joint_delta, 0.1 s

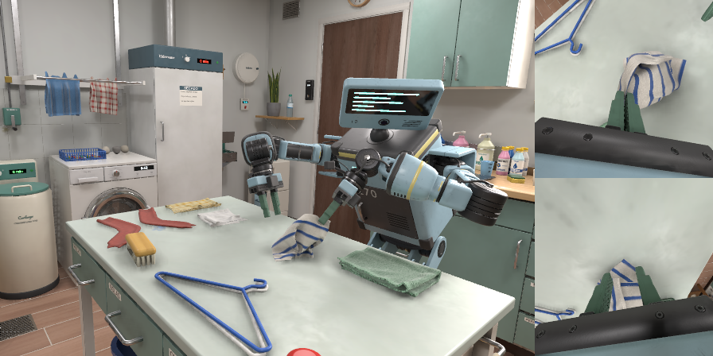R joints 130 22 -91 71 -69 79 -44, 611 -60 948, -2 36 -93, -100 -4 0, 36. L joints 117 43 -72 112 63 -78 14, 600 146 975, 60 -22 -77, -69 -63 -36, 3. Torso joints 337. Base. Camera 1402 835 1300, -64 -74 -20, -76 65 3

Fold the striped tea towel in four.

R488457504438501521421500 L500500500500500500501497 B500500500
